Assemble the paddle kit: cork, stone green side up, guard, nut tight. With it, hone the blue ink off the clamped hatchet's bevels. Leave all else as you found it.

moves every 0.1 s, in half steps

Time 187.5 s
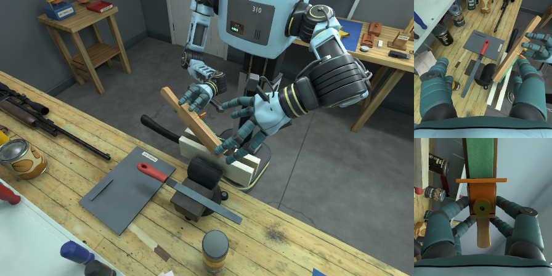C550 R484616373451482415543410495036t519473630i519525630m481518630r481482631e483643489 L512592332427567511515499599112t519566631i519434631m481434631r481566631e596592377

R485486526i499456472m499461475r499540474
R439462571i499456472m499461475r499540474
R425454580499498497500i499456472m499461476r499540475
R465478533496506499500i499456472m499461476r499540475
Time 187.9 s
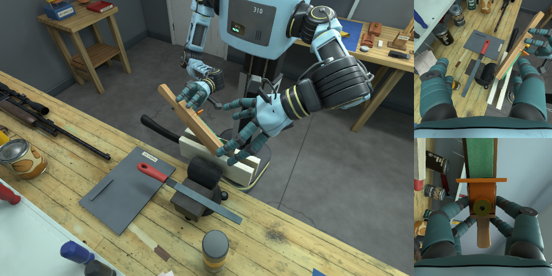C550 R479613378451482414542410495036t519473630i519525630m481518630r481482631e479644495 L513592332427567511515499599112t519566631i519434631m481434631r481566631e596592377

R515506478494512500500i499456472m499461476r499540475e528492462
R539518457493510501500i499456472m499461475r499540474
R532512470i499456472m499461475r499541474
Ri499456472m499461475r499541474
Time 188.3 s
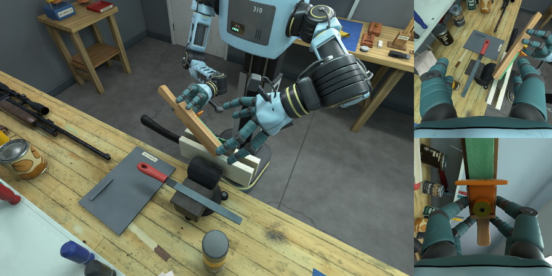C550 R481614374446479418543410495035t519473630i519525630m481518630r481482631e483643489 L513592332426567511515499599112t519566631i519434631m481434631r481566631e596592377

Ri499456472m499461475r499541474
Ri499456473m499461476r499541474
Ri499456473m499461476r499541474
Ri499456473m499460476r499541474
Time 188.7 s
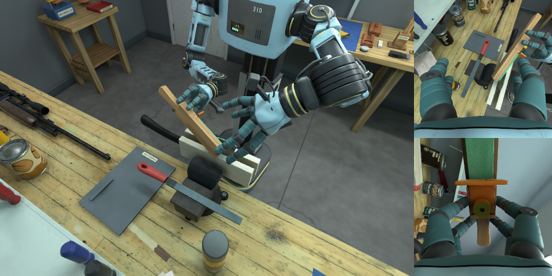C550 R481614375447479418543410495035t519473630i519525630m481518630r481482631e483643489 L513591332427567511515500599112t519566631i519434631m481434631r481566631e596592377

Ri499456473m499460476r499541474
R500498500i499456472m499460475r499541474
hold
hold
